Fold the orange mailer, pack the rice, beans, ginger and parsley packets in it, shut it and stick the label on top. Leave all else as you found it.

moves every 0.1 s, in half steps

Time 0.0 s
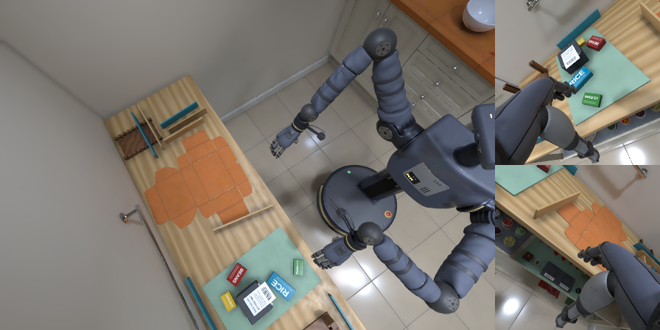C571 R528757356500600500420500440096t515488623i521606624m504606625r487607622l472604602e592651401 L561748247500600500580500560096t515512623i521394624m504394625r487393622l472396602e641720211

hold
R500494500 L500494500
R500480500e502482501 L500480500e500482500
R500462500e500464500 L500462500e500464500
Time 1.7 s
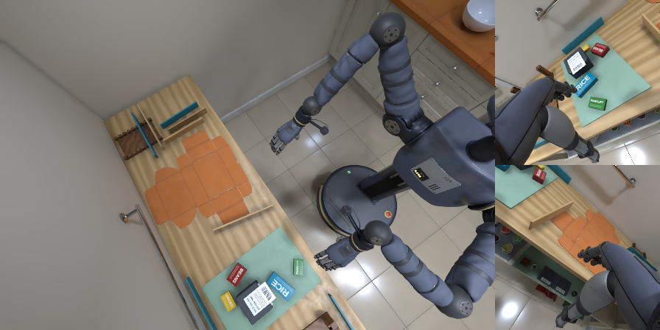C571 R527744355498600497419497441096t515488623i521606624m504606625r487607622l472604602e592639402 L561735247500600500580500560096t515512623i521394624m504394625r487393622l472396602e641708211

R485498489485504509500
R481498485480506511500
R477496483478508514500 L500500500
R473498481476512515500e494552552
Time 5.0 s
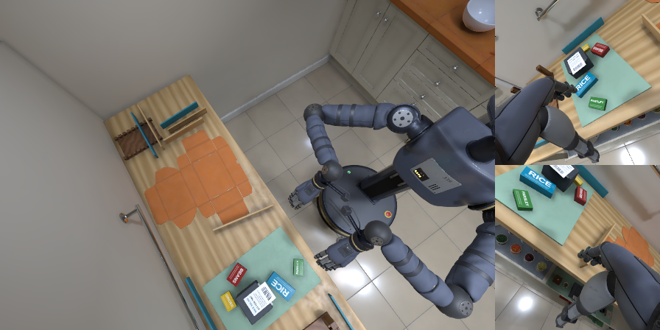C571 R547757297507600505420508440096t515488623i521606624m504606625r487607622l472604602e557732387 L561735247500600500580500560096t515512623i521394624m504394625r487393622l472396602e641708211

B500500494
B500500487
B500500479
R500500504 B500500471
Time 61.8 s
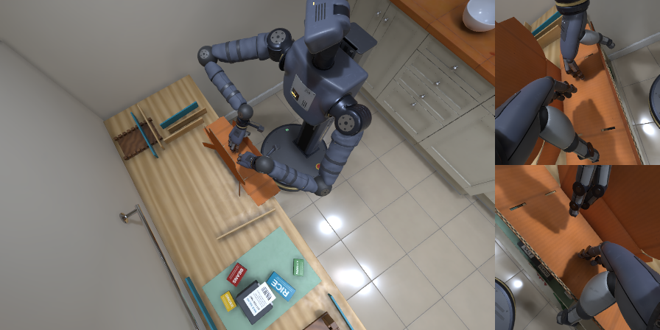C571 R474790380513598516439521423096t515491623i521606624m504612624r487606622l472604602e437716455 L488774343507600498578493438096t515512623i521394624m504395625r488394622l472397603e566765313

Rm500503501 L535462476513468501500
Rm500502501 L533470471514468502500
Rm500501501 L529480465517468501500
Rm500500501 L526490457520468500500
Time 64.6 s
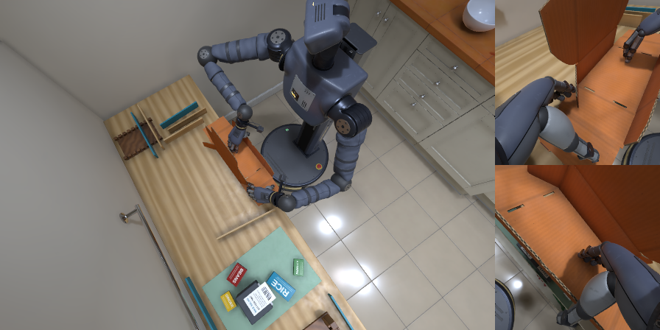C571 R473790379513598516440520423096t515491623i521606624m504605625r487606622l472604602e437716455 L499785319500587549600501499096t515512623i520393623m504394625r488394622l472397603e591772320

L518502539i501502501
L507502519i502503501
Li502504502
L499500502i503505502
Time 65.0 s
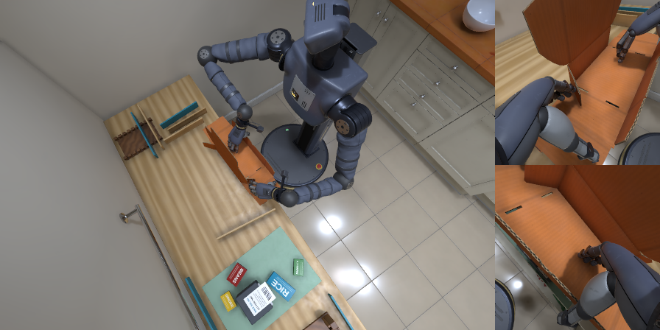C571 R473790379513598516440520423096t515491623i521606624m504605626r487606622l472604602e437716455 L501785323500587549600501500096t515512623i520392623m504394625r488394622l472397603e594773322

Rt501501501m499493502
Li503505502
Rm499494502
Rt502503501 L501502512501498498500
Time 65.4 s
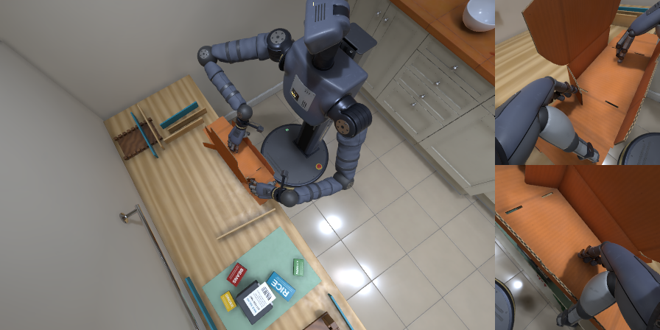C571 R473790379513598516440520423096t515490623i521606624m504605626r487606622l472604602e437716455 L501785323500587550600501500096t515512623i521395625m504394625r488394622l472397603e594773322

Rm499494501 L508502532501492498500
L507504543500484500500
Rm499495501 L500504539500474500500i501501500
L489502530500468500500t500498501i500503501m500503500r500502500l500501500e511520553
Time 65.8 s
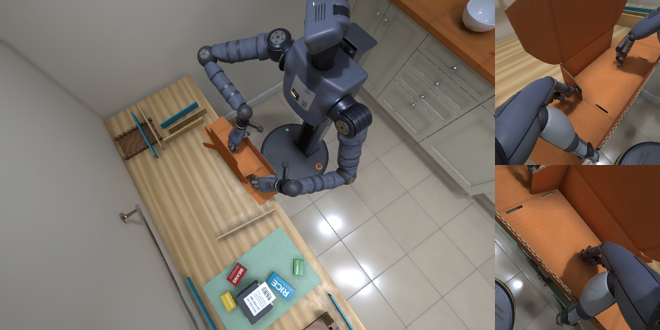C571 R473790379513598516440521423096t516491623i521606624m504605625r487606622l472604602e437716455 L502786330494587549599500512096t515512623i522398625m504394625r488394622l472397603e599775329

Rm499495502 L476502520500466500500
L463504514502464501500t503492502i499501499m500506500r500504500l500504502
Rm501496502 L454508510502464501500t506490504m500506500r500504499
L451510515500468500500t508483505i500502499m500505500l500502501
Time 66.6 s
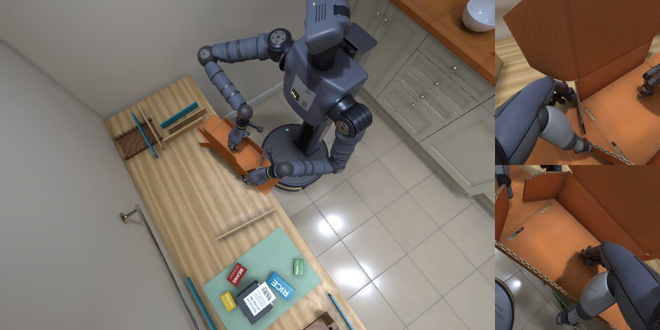C571 R473790380513598517439521424096t515491623i521606624m501599626r487606622l472604602e437716455 L486787339474587542586501551076t509497625i516408625m504405625r488404621l473404607e590781345

Rm504508501 L457506566i504500500r500501500l499500500e476500496
Rm505509500 L465506554t505497501i504506500m500503500r500508500l500506502e478502501
Rm505511500 L479506537503504499500t506489501i505511500m500507500r500510500l500507502
Rm506512500 Lt506497501i505510501m501506500
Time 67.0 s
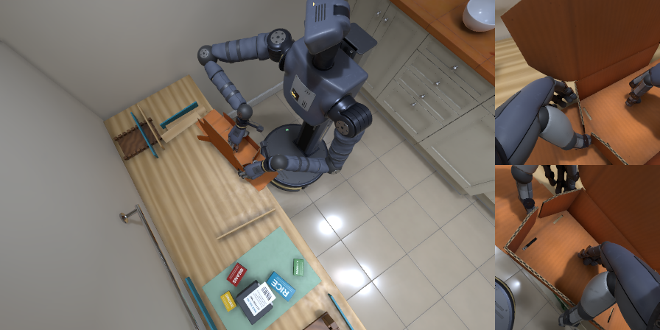C571 R473790380513598517439521423096t512490623i521606624m503600626r487606622l472604602e437716456 L481787345473587542585501553066t512489625i515407624m503408625r488413621l473414610e587782344

Rt506502501m506513500 L494506519t504502500i505503502m501501500r500493500l499491497
Rt506502501m505513499 Lt502505500i506502502m501498501
Rt506502501m504513499 Lt502507499i506502501m501497500
Rm503512498 L503504499i503503501
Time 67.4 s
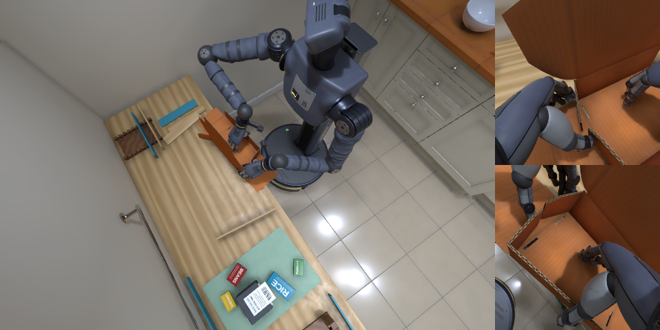C571 R473790380513598516439521423096t514489623i521606624m506606626r487606622l472604602e437716456 L481787346473587542585501553074t514494625i516403624m504406625r488404621l472404607e587782345

Rt506502500 L518504475t501507500i502501501m500497500r500498500l500498499
L531502450t501512500i503497501m500493500r500494500l500495498
Rt504502500m501508499 L537500438i503494500m500492500r500493500l500494497
Rt503502501m500506500 L539500434502504501500t500508499i503494500
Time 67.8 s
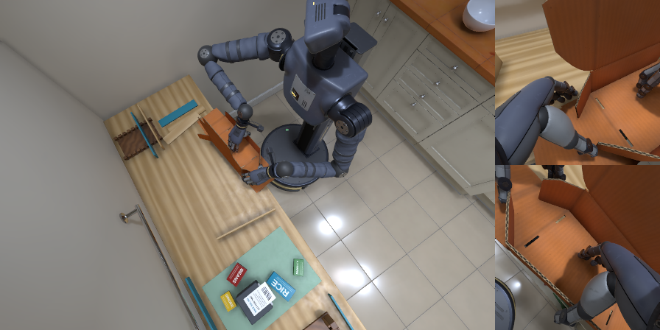C571 R474790380513598516439521423096t519491623i521606624m506611624r487606622l472604602e437716455 L488787337474586543586501550092t515506625i520399625m504399625r488398622l472399604e593780339

Rm500504500 L541500433504508502500
Rt501503501m499502500 L547498435505508504500t500501500i501501500m500501500r500501500l500501500
Rt499504501m499501501 L556496440506504507500m500501500
Rt498504501 L570498448508498510500t500496501i500502501r500504500l500503501
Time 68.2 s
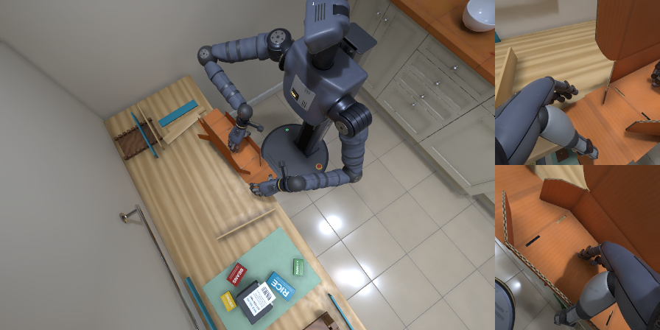C571 R474790380513598516440521423096t518490623i521606624m505611624r487606622l472604602e437716455 L500786324472584547588503547094t515508624i521399625m504399625r488398621l472400604e606774331

Rm499500501 L580500459510492516500t500486503i500506502m500503501
Rt499503501m499499501 L585502466510488518500t500496500i500505500m500505500r500505500l500504502e601470548
Rt499503501m499498502 L586506471509486519500i500502499r500504500l500503502e593468562
L579512476509484519500t500497498i500506498m500504499r500505500l500506503e583468570
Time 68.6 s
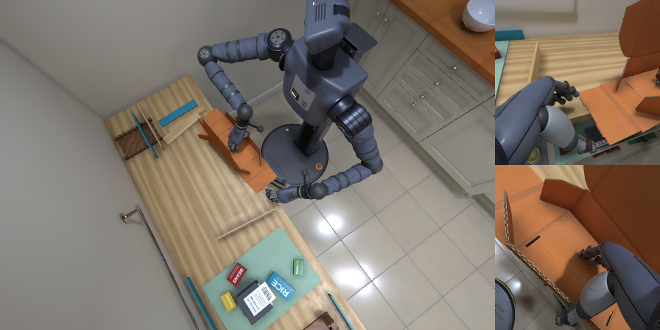C571 R474790379513598516440521423096t516489623i521606624m505610625r487606622l472604602e437716455 L519786317456575549583512555083t515501625i521404626m504403625r488404621l472403606e627767339

Rm499497502 L573520480509482519500t500496500i500501500m500502500r500504500l500503502e565474580
Rm499496502 L566528486508478521500t500500499i500502500m500503500r500503500l500499500
Rt500503500m499495501 L560534490506476520500t500497500i500505500m500511500r500505500l500504502
Rm499494502 L544530491504480515500i500509500r500505500
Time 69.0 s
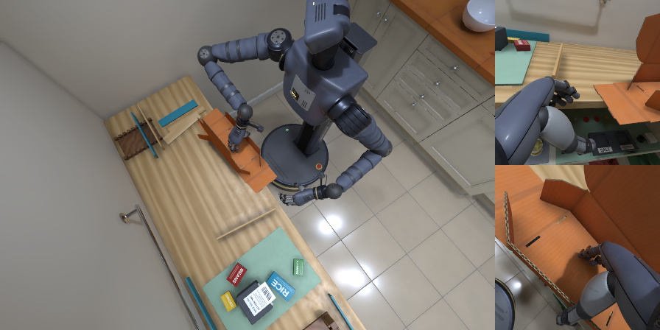C571 R473790379513598516440520423096t515491623i521606624m505610625r487606622l472604602e437716455 L532791314438565544570520569071t515497625i521410626m504412625r488410621l472408608e638763358

Rm498493502 L518516495t500496500i500504500m500505500r500505500l500503501
Rt500502501 L501506498t500496500i500504500m500502500r500504500l500504501
Rm498492502 Li500502500
Rm499491502 Lt500499500i500499500m500501500
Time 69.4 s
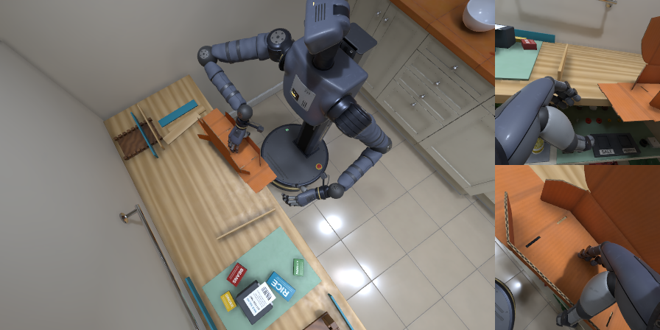C571 R473790379513598516440521423096t515489623i521606624m504610624r487606622l472604602e437716455 L533792313436563543568521570063t515493625i521415626m504415625r488414621l472413609e639762363

Lt501489500i500505500m500504500
Rm499490503 Lt500498500i500501500m500501500
L496500500t500493500i500505500m500502500
Rm499489503 Lt500503500i500498500m500498500
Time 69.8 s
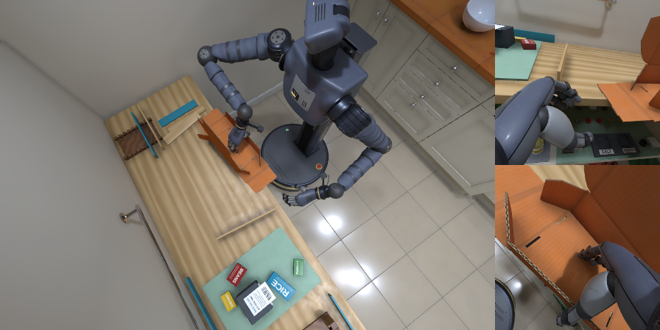C571 R473790379513598516440520423096t515490623i521606624m504609625r487606622l472604602e437716455 L533792313436563543568521570054t515487625i521418626m504417625r488414621l472413610e639762362

hold
Rm499488502
hold
Rt501503500m499488502
hold
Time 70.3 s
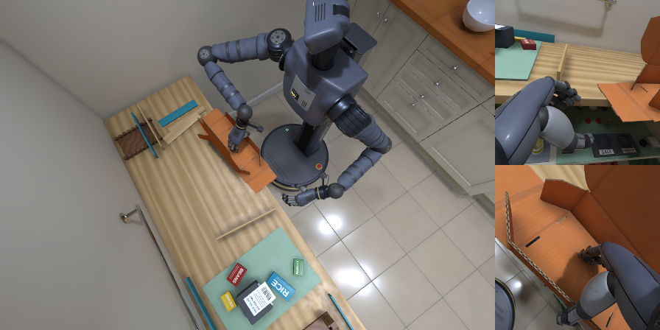C571 R473790379513598516440521423096t515491623i521606624m504606625r487606622l472604602e437716455 L533792313436564543568521570059t515490625i521416626m504416625r488414621l472413610e639762362

Rt501501500m499490502
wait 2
Rm500491503
hold
Rt500502501m500492503
Rm500492502
hold
Rm500493502
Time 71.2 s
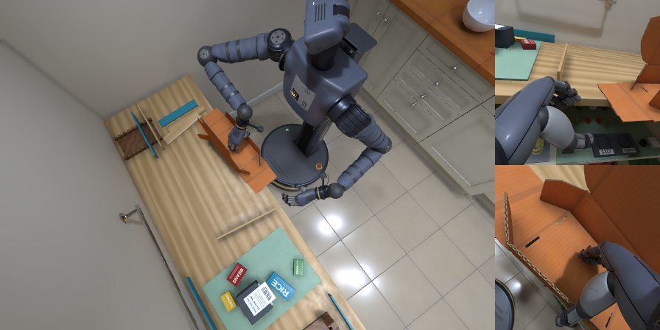C571 R473790379513598516440520423096t516489622i521606624m504605626r487606622l472604602e437716455 L533792313436564543568521570059t515490625i521416626m504416625r488414621l472413610e639762362

Rt500504501
hold
Rt499503500m500494501
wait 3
Rm500495502
hold
Rt500501501
Rm500495502
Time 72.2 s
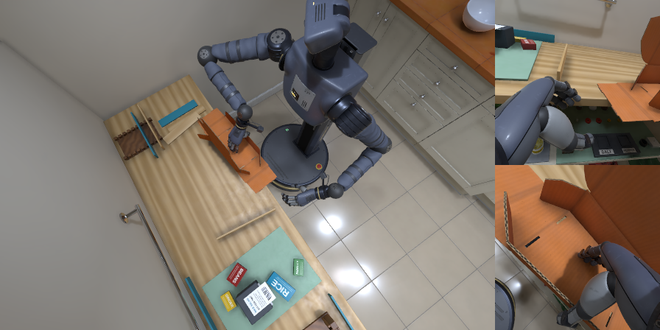C571 R473790379513598516440521423096t515490622i521606624m504605625r487606622l472604602e437716455 L533792313436564543568521570059t515490625i521416626m504416625r488414621l472413610e639762362

hold
Rm500496502
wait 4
Rm501496501
hold
hold
hold
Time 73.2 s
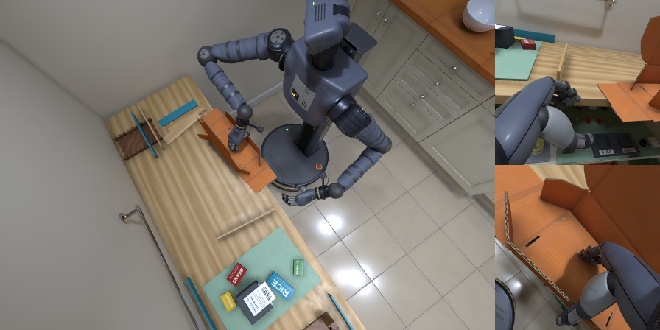C571 R473790379513598516440521423096t515491623i521606624m504606625r487606622l472604602e437716455 L533792314436564543568521570059t515490625i521416626m504416625r488414621l472413610e639762362

Rt500503500m500496502
hold
Rt500502500
hold
hold
Rm500497502
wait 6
Rm500498502
hold
hold
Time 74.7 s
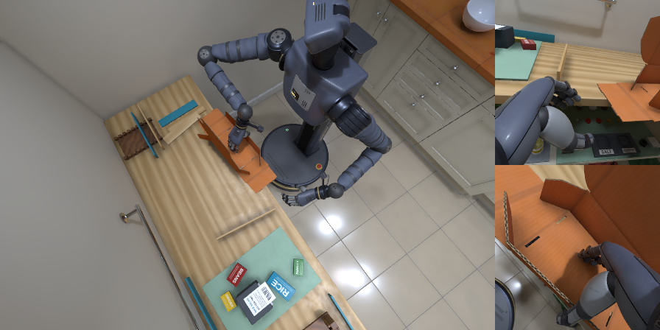C571 R473790379513598516440520423096t515491622i521606624m504606626r487606622l472604602e437716455 L533792314436564543568521570059t515490625i521416626m504416625r488414621l472413610e639762362

hold
hold
hold
Rm500498501
Rt501501501
Rm501499501
hold
hold
Rt500503500
hold
Rt499503500
Rm500499501
hold
hold
hold
hold
hold
hold
hold
hold
hold
Rt499501500
hold
hold
hold
hold
hold
hold
Rm500499501
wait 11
Rm500499502
hold
hold
hold
hold
Rm500499501
hold
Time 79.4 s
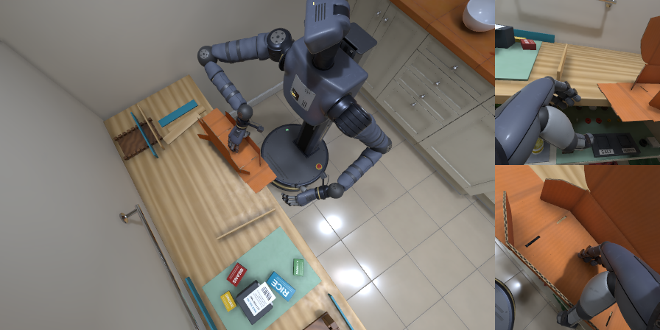C571 R473790379513598516439521423096t516490622i521606624m504607625r487606622l472604602e437716455 L533792314436564543568521570059t515490625i521416626m504416625r488414621l472413610e639762362

hold
hold
hold
hold
hold
hold
Rt500501501
hold
Rm501499501
hold
hold
hold
hold
hold
hold
hold
Rm500498502
hold
Rt499502500
hold
hold
Rm500498501
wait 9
Rt500501500
hold
hold
Rt500501501
hold
hold
hold
hold
hold
hold
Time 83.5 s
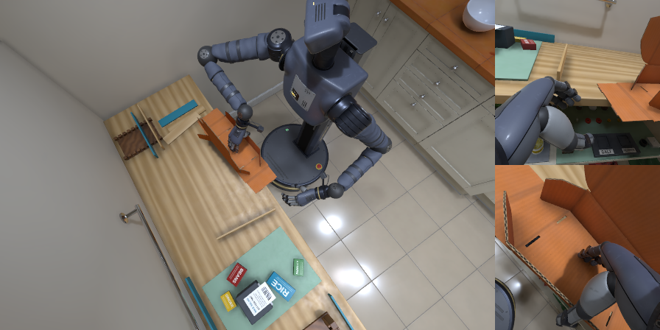C571 R473790379513598516440521423096t515490623i521606624m504606625r487606622l472604602e437716455 L533792314436564543568521570059t515490625i521416626m504416625r488414621l472413610e639762362

hold
hold
hold
hold
hold
hold
Rm501498502
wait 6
Rm500498501
hold
hold
hold
R499518506503502488500 L471486526496512489500t500505500i500495500m500495500r500496500l501498500
R499520506497504483500 L443472553492522479500e492506446
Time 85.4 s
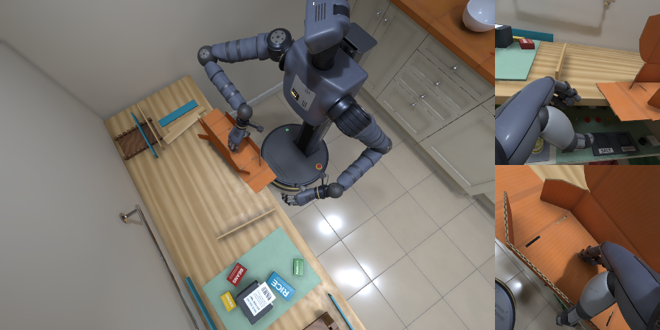C571 R473790379514598515439521423096t516490623i521606624m504607625r487606622l472604602e437716456 L531791316439566545571520568062t515491625i521414626m504414625r488414621l472412609e639762360

R497522507496504480500 L433466562492526474500t500511500i500490500m500490500r500490500l500492497e470520440
R496522509496504479500 L430470558492522474500t500505500i500496500m500496500r500496500l500495498
R497526507496504479500 L422480551491516476500t500509500i500492500m500492500r500492500l499491496
R499528508496504479500t497502500 L414488545492512479500l500495498
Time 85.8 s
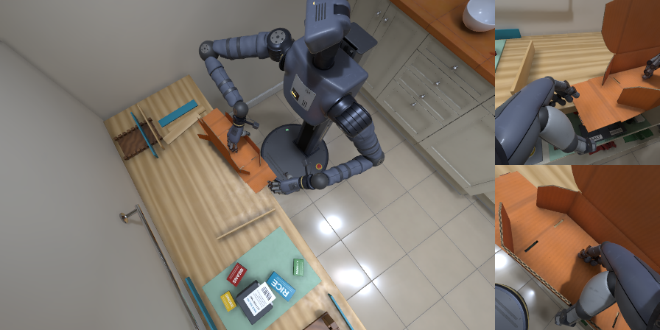C571 R473790379524597506439520423096t518490623i521606624m503605625r487606622l472604602e438717464 L517785329460578548584509554080t515501625i521406626m504406625r488405622l472405607e628769348

R498530510495502476500 L404496538491506481500t500506499i500495499m500494500r500494500
R498534510497502477500t496502500e506504527 L397504533490500482500t500501500i500500499m500499500r500499500e374550487
R500536509499502478500m502501502r500501500 L406508534492498488500e384540505
R500538509503500479500t492502500 L420508536495498491500t500496500i500504500m500504500r500504500l500503501e405528516
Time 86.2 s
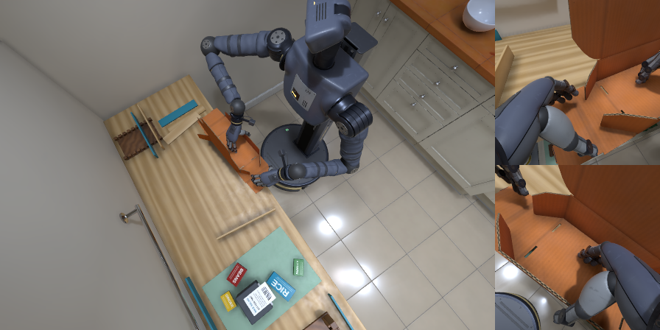C571 R472790379532595497438518424096t520491623i521606624m504604626r487605622l472604602e439718470 L497786337471585544585502552089t515505625i521402625m504401625r488401622l472401605e603779344

R502538510t492502500r500502500 L436508539496496494500m500504500r500504500e431518526
R502540510507496484500t491502500m500502501 L451506541499494497500i500507500m500505500r500505500l500502501e456510520
Rt490502500r500502500 L464504536500494500500t500497499i500502500m500505500r500505500l500504502e475506513
L471504531500494500500t500496500m500505500r500505500l500507503e483504503
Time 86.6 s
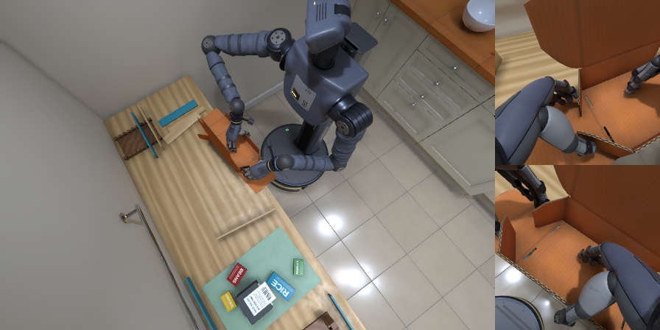C571 R472790379533594494437517425096t519491623i521606624m505605626r488606621l472604602e439718471 L487787346472587541584501555078t515501624i521408625m504407625r488407622l472405607e592782347

Rt490502499m499503500r500503500 L472504527500494500500t500501500m500505500r500505500l500503501e484500491
Rt490502499 L474506523m500505500r500505500l500504501e486498483
Rt490502499m499503500 L474506523m500505500r500505500l500503500e484498491
Rt490501500m498503500r500503500 L474506523t502492501i500505501m500501500e484498493
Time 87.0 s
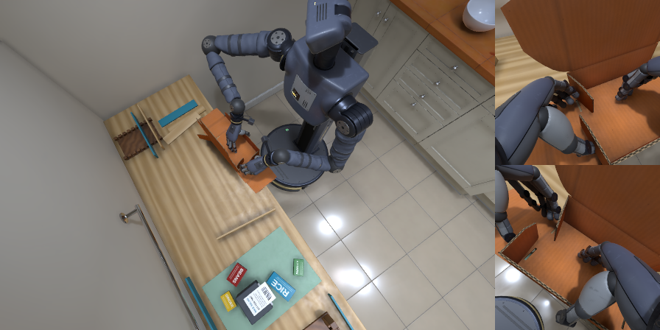C571 R473790379533594494436517425096t517492623i521606624m505605626r487606621l472604602e439718471 L482787351471587540582501557076t513501624i520407625m504414625r488413622l473414610e588782345

L482506516t503479501i500512501m500502500l499499499e489500495
Rt490502500m498504500 L489504504t504467498i500517500m500505499e495500498
Lt503469496i500516499m500508499e498500499
R500540509t490503499 Lt502478494i500512498m500508499
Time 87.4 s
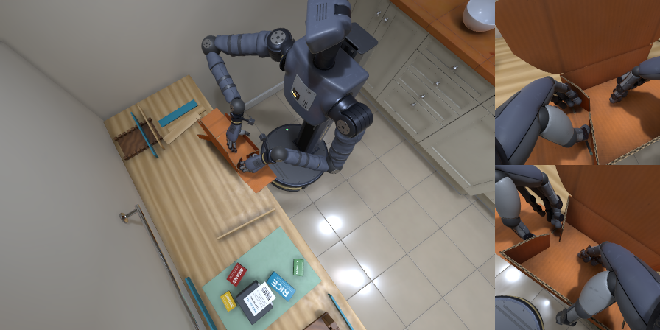C571 R473790379533594494436518425096t516491623i521606624m505606626r487607621l472604602e439718471 L481787353471587540582501557034t515471623i520425625m504419625r488415622l473417611e587782344

Rt490502499 Lt501499499i501502499m500502500l499496498
Lt500511502i501495500m500498500
Rm498504500r501503501 L492506499t500516503i501492501m500496501
L491508496t500514502i500492501m500497501
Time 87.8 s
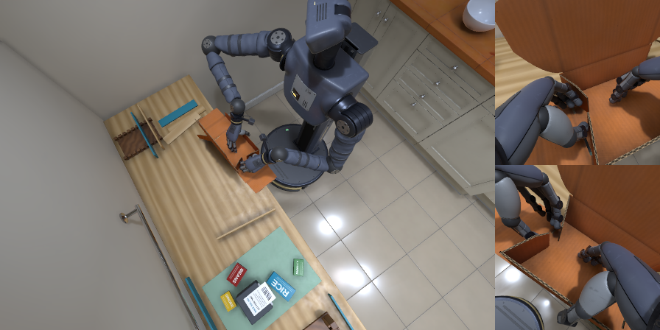C571 R473790379533594494436518425096t515492623i521606624m504606626r488608621l472604602e439718471 L481787353470587541582501557036t515473623i521425625m504420625r488415622l473417611e587782344

Lt500511502i500494501m500497501
Lt500509501i500495500m500498500
Rt493501500m499504500r499499500 Lt500507501
Lt501505500i500497500m500499500
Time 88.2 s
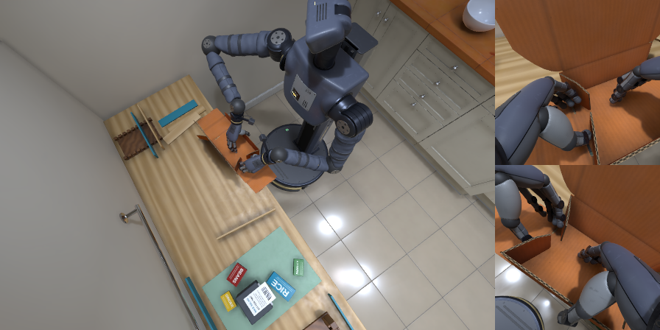C571 R473790379533594494436517425096t514492623i521606624m504606625r489609622l472604602e439718471 L480788353471587541582501557051t514484624i521420625m504417625r488415622l473416611e587782344

Rr498500500 Lt501504500i500497500
Rr498498501 Lt501504500
Rr498497501
Rt493503500m500504500
Rr498496501
